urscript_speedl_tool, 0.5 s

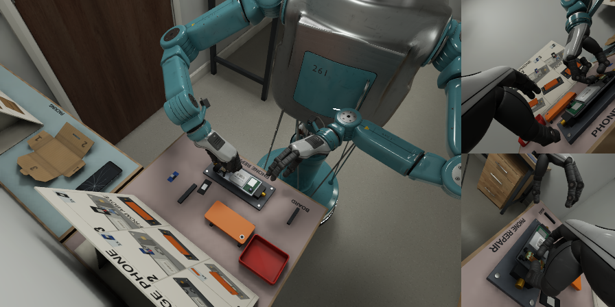R 2 710 454, 7 100 -5, 82 -9 -56, 3, tips 18 34 106, 18 61 108, 6 45 63. L 145 659 409, -55 73 -40, 59 68 43, 72, tips 15 -3 124, 21 -90 125, 4 -90 126. Base. Camera 739, 2 81 58, 100 -2 0

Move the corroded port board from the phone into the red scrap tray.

speedl(in_tool([-0.011, 0.020, -0.027, 0.14, -0.08, 0.06]), a=5) # right
rq_move(255) # right
set_thumb([-0.003, -0.025, 0.013]) # right
set_index([-0.004, 0.023, 0.015]) # right
set_middle([0.000, 0.000, 0.000]) # right
speedl(in_tool([0.000, 0.000, 0.000, 0.00, 0.00, 0.00]), a=5) # left
rq_move(63) # left
set_thumb([0.000, 0.000, 0.000]) # left
set_index([0.000, 0.000, 0.000]) # left
set_middle([0.000, 0.000, 0.000]) # left
set_base([0.000, 0.000, 0.000])
